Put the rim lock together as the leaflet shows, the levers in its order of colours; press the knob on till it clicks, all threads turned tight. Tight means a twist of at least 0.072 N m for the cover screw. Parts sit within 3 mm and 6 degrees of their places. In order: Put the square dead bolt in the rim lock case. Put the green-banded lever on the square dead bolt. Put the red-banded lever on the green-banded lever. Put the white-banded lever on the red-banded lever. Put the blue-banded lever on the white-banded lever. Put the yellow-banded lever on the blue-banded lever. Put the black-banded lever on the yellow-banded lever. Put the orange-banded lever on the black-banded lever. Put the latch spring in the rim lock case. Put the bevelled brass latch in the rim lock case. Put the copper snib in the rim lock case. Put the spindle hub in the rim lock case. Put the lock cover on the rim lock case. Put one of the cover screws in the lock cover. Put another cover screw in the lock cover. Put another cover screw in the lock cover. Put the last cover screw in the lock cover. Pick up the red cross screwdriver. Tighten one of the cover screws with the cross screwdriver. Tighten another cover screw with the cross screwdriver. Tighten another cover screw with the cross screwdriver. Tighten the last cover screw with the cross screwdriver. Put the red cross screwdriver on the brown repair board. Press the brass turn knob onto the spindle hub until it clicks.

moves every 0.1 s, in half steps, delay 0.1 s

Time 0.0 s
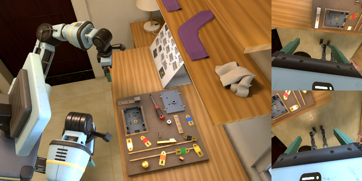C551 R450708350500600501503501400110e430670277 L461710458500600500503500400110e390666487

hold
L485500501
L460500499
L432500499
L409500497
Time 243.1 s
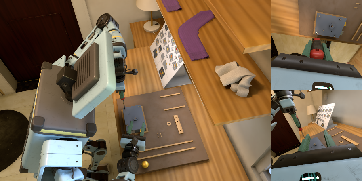C551 R494736396521505598598500479046e461729269 L473737442500600500508500400033e459678517

L500506500500592500500e512522501
L500506500500604500500
L500506500500610500500
L500506500500612500500e516530500
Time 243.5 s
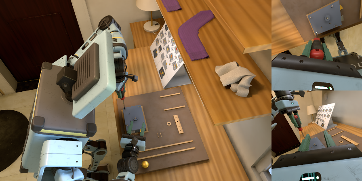C551 R494736396521505598598500479046e461730269 L473737441500600501448501415033e461683518

L500506500500612500500
L500506500502610500500e514524497
L500506500502612500500
L500506500502612500500
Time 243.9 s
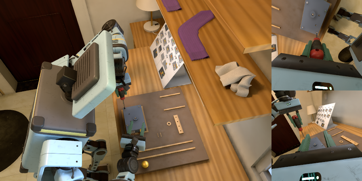C551 R494736396521505598598500479046e461729269 L473737441501600501402501481033e464689517

L500506502500612500500e510528499
L500506502500612502500
L500506500502612500500e512528497
L500506500502612500500
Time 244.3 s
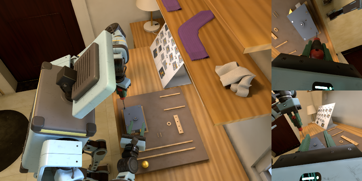C551 R494736396521505598598500479046e461729269 L473737441501600501420500560033e467695517

L500506500502612500500e510526499
L500506500500612500500
L500506502500612500500
L500506500502610500500e509528495
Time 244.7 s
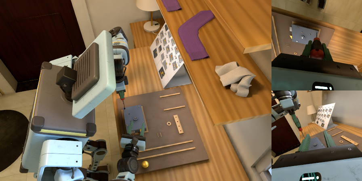C551 R494736396521505598598500479046e461729269 L473737441502600501491499600033e469700516

L500506500502610500500
L500506500502612502500
L502506500500614502500e507526495
L500504500500604500500
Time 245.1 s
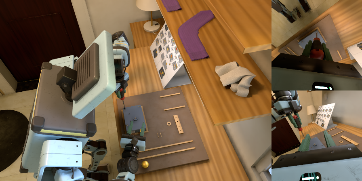C551 R494736396521505598598500479046e461729269 L473737441502600501568498574033e472706514

L500500500500564500500
L500494500500516500500e498490504
L500492500500458500500
L500494500500410498500
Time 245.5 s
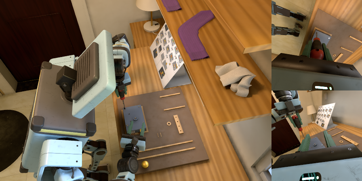C551 R494736396521505598598500479046e461729269 L473737441501600500594499535033e472708514

L500498500500390498500e489468509
L500500500498386500500
L500500500498386500500e487470507
L500500500500386500500
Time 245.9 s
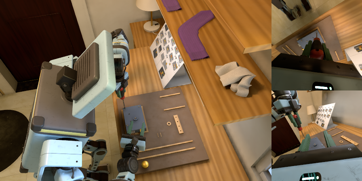C551 R494736396521505598598500479046e461729269 L473736441502600501544499590033e470701516

L500498500500384498500
L500498500500384498500e487468505
L500500500498386500500
L500500500498386500500e486470503
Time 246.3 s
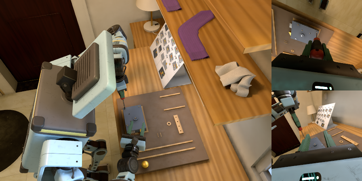C551 R494736396521505598598500479046e461729269 L473736441502600502459499591033e467695517

L500500500500386500500
L500498500500386500500
L500498500500386500500e486470503
L500500500500384498500
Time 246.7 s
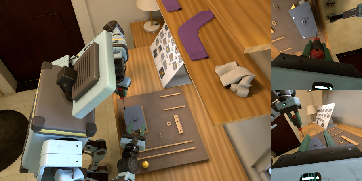C551 R494736396521505598598500479046e461729269 L473736441501600501404500528033e465689517

L502500500500384498500e484470500
L500500500498386500500
L500498500498386500500e482470500
L500498500500384500500
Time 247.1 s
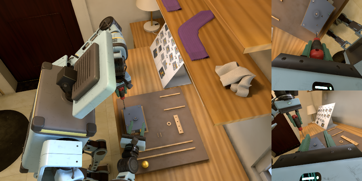C551 R494736396521505598598500479046e461730269 L473736441500600501417501445033e461683517

L500498500500386500500
L500500500500386498500e480468498
L500500502500386498500
L500500500498394498500
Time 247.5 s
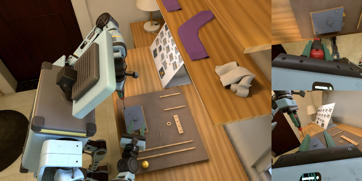C551 R494736396521505598598500479046e461729269 L473736442500600501489501401033e458676517

L500504500498434500500
L500510500500476500500
L500508500
L500504500500500500500
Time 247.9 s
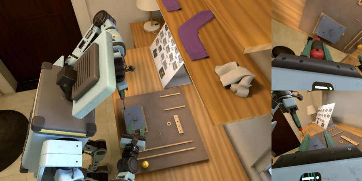C551 R494736396521505598598500479046e461729269 L473737442501600500540500408033e456673516

hold
hold
L500506500500536500500e523540508
L500506500500574500500
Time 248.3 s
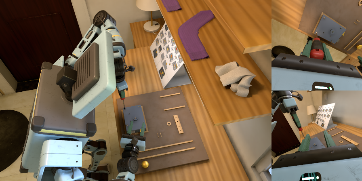C551 R494736396521505598598500479046e461729269 L473737442501600501537500407033e456673516

L502506500500600502500
L502506500500612502500
L500506500500620500500e516532502
L500506500500620500500
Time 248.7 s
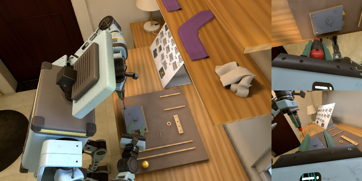C551 R494736396521505598598500479046e461729269 L473737441500600501463501407033e461682518

L500506500500620500500e516532498
L500506500500620500500e512524497
L500506500500616500500e508518501
L500506500502608500500
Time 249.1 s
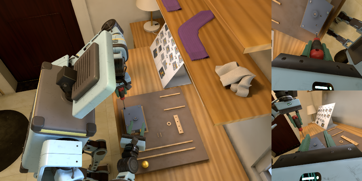C551 R494736396521505598598500479046e461729269 L473737441501600501405501470033e464688518

L500506500502610500500e512524497
L500506500500616502500
L500506502500620502500e512532497
L500506500500620500500
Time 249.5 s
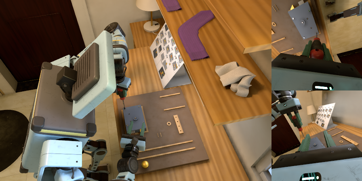C551 R494736396521505598598500479046e461729269 L473737441501600501414500551033e466692517

L500506500500620500500e510528497
L500506500502622500500
L500506500502622500500
L500506500500620500500e510534497
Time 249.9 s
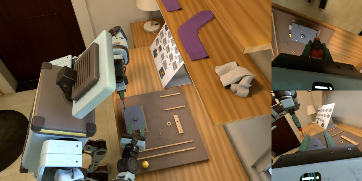C551 R494736396521505598598500479046e461729269 L473737441502600501486499599033e469698516

L500506502500620502500
L500506500500622502500e509530495
L500506500500622502500
L500506500500620500500
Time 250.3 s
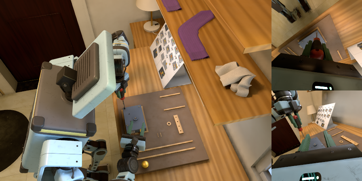C551 R494736396521505598598500479046e461729269 L473737441502600501569498573033e471704515

L500502500500584500500
L500496500500536500500
L500494500500474500500
L500494500500420500500
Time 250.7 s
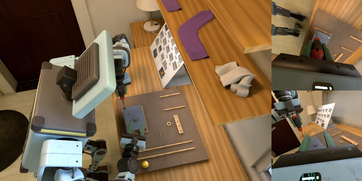C551 R494736396521505598598500479046e461729269 L473737441502600500594498535033e473709514

L500498500500394500500
L500498500498386498500
L500498500498384498500
L500500500500386500500e489470509
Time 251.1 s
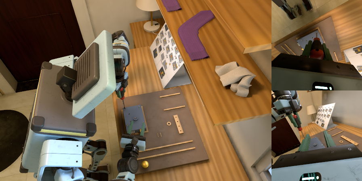C551 R494736396521505598598500479046e461729269 L473736441502600501540499592033e471704515

L500500500500386500500
L500498500500386498500
L500500500500386500500e489474507
L502500500498386500500
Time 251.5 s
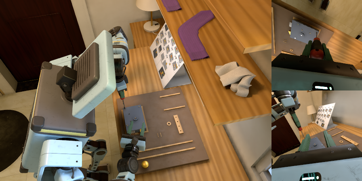C551 R494736396521505598598500479046e461729269 L473736441502600502456499590033e469698516

L502498500498384498500e485470507
L500498500500384498500
L500500500500384500500
L500500500500386500500e486468501
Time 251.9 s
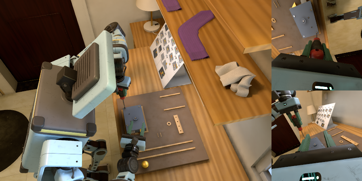C551 R494736396521505598598500479046e461729269 L473736441501600502403501523033e466692517

L500500500498386500500
L500498500498386500500
L500498500500386500500e486472501
L500498500500384500500
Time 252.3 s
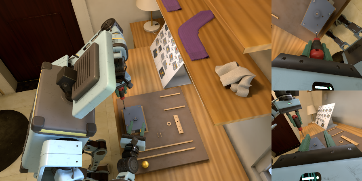C551 R494736396521505598598500479046e461729269 L473736441500600501419501441033e463686518

L500500500500386500500e482468500
L500500500498386498500
L500498500498386498500
L500500500500386500500e482470498
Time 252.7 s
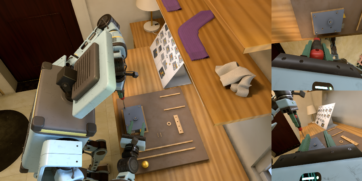C551 R494736396521505598598500479046e461729269 L473736441501600500493500400033e459680517

L500504500500418500500
L500508500500466500500e502504500
L500508502500494500500e508516503
hold
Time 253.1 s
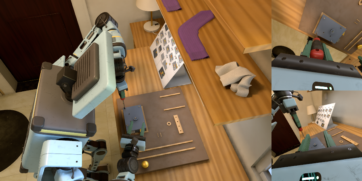C551 R494736396521505598598500479046e461729269 L473737442500600500540500408033e458676517

L500506500500500500500
hold
L500506500500502500500
L500506500500526500500e516528504
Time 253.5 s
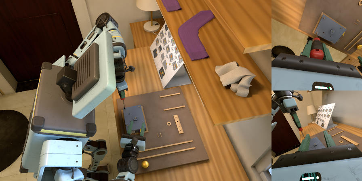C551 R494736396521505598598500479046e461729269 L473737442500600500540500408033e458677517

L500506500500560500500
L502506500500590502500
L502506500500610502500
L500506500500614500500
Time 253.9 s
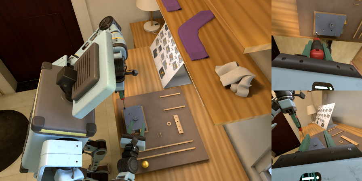C551 R494736396521505598598500479046e461729269 L473737441500600501491501400033e461683518

L500506500500610500500e510520501
L500506500500610500500e506512499
L500506500500614500500
L500506500500618500500e515530495
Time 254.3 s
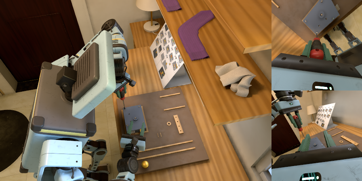C551 R494736396521505598598500479046e461729269 L473737441500600501421501439033e464688518

L500506500500620500500
L500506500500622500500e512530497
L500506500500622500500
L500506500502620500500
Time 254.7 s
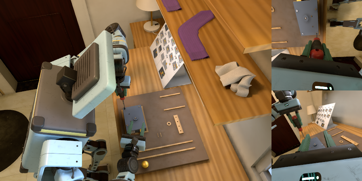C551 R494736396521505598598500479046e461729269 L473737441501600501403501524033e467693517

L500506500502620500500e513528495
L500506500500622502500
L500506500500622502500
L500506500500620500500e509530495
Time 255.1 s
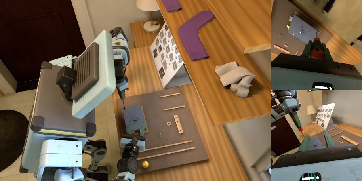C551 R494736396521505598598500479046e461729269 L473737441501600501458499591033e469700516

L500506500500620500500
L500506500500620500500
L500506500500622502500e509532493
L500506500500622502500
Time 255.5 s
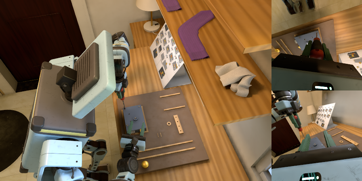C551 R494736396521505598598500479046e461729269 L473737441502600501545498589033e472706514

L500506500500620502500
L500502500500598500500e505518494
L500496500500552500500
L500492500500494500500e491468509
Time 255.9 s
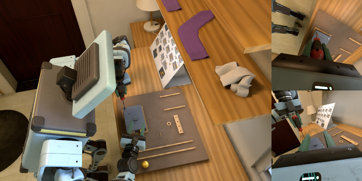C551 R494736396521505598598500479046e461729269 L473737441502600501594498534033e473711513

L500494500500434500500e486456515
L500498500498398500500
L500500500498388500500
L500498500500386498500e489466505
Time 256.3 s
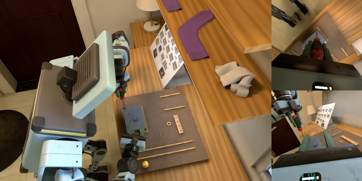C551 R494736396521505598598500479046e461730269 L473736441501600500564499577033e471705515

L500498500500386498500
L500498500500384500500
L500500500500384500500e489472505
L500500500500386498500
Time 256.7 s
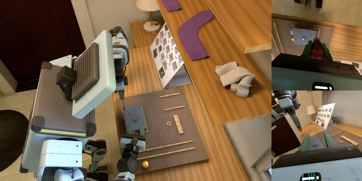C551 R494736396521505598598500479046e461729269 L473736441501600501482499598033e469699516

L500498500498386498500e485468505
L500498500498386500500
L500500500500384500500
L502502500500384500500e486470501
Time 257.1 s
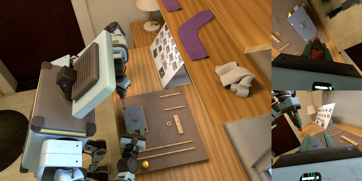C551 R494736396521505598598500479046e461729269 L473736441501600501413500550033e466692517

L502500500500386498500
L500498500498386498500
L500498500498384500500e484470502
L500498500498384500500
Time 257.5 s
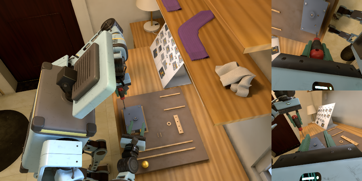C551 R494736396521505598598500479046e461729269 L473736441501600501406501466033e463686517

L500498500500386500500
L500500500500386500500e482470498
L500500500500384500500
L500498500498384498500
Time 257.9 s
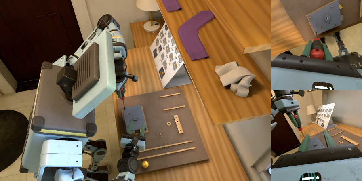C551 R494736396521505598598500479046e461729269 L473736441500600501466501406033e460679517

L500498500498386498500e480470498
L500502502500408500500
L500508500500452500500
L500510500e506510503
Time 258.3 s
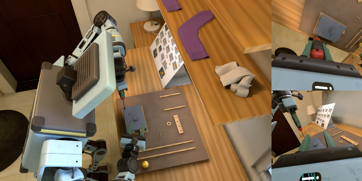C551 R494736396521505598598500479046e461729269 L473737442500600501538500407033e456673516

L500506500
hold
hold
L500506500500536500500e520536506
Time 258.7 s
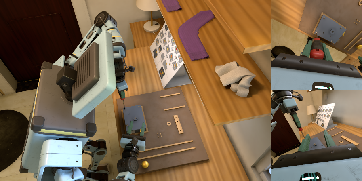C551 R494736396521505598598500479046e461729269 L473737442501600501540500408033e457674517

L500506500500574500500
L502506502500598502500
L502506500500612502500
L500506500500618500500e516530500
